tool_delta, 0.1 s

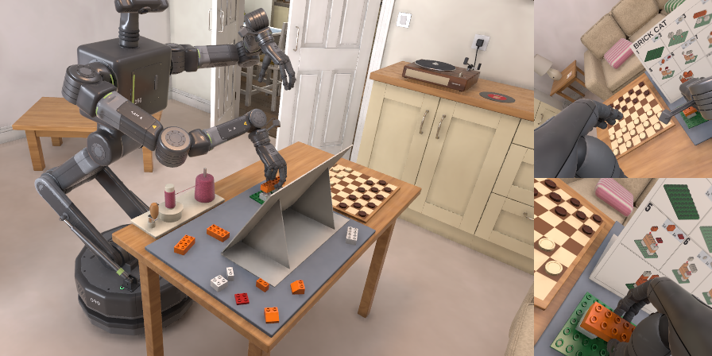R 82 712 1251, 0 100 0, 72 0 -69, 27, tips 15 24 124, 24 66 126, 6 66 125, -10 43 56, -22 42 51. L 60 425 1465, 0 100 0, -82 0 57, 96, tips 15 12 123, 21 -106 124, 4 -106 125, -13 -107 122, -28 -104 102. Base. Camera 785, 4 49 87, 100 -8 0

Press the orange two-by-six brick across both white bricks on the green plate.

R498502506500500503484t504531489i498483494m500486494r500500501l500500500 L500500500500500500500 B500500500
